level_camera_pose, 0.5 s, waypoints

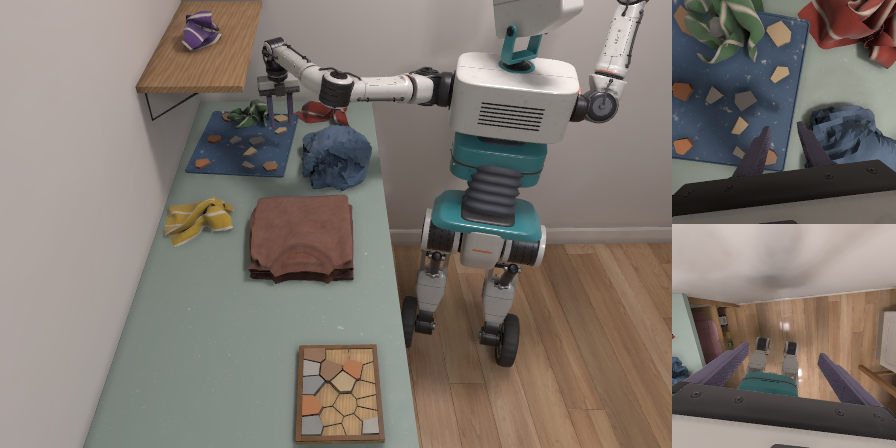R 610 686 1719, 0 100 0, 97 0 -23, 128. L -181 953 1571, 1 100 0, 98 -1 22, 49. Base. Camera 1060, 0 67 74, 100 0 0
R653672680500600500597500477128 L455738643501600500598499522049 B500500500

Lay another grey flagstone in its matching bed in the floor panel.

L450745641500600500554500584049
